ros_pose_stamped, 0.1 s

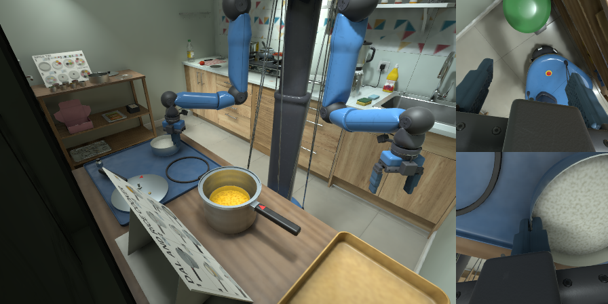R 316 -422 55, 0 1 -100, 20 -98 -1, 3. L 311 452 131, 5 5 -100, 44 -90 -2, 94. Base. Camera 1031 291 620, -73 -43 -54, -50 87 -2
right_pose: {position: {x: 0.3156, y: -0.4216, z: 0.0546}, orientation: {x: -0.995, y: -0.102, z: 0.001, w: 0.003}}
right_gripper: {position: 0.0031}
left_pose: {position: {x: 0.3106, y: 0.4517, z: 0.1308}, orientation: {x: -0.974, y: -0.224, z: -0.029, w: 0.019}}
left_gripper: {position: 0.0940}
base: {forward: 0.0000, left: 0.0000, turn_left: 0.000}

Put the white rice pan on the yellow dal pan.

right_pose: {position: {x: 0.3304, y: -0.4092, z: 0.0813}, orientation: {x: -0.995, y: -0.101, z: -0.001, w: -0.002}}
right_gripper: {position: 0.0000}
left_pose: {position: {x: 0.3106, y: 0.4519, z: 0.1308}, orientation: {x: -0.974, y: -0.224, z: -0.029, w: 0.018}}
base: {forward: 0.0002, left: -0.0001, turn_left: 0.000}
